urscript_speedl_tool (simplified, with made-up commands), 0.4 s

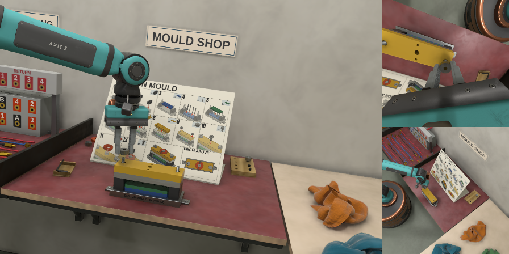R -150 315 915, 0 100 0, -92 0 -39, 26. Base. Camera 444, 3 24 97, 99 -11 0

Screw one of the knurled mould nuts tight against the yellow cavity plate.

speedl(in_tool([0.001, -0.001, 0.013, 0.00, 0.00, 0.00]), a=5)
rq_move(254)
set_base([0.000, 0.000, 0.000])
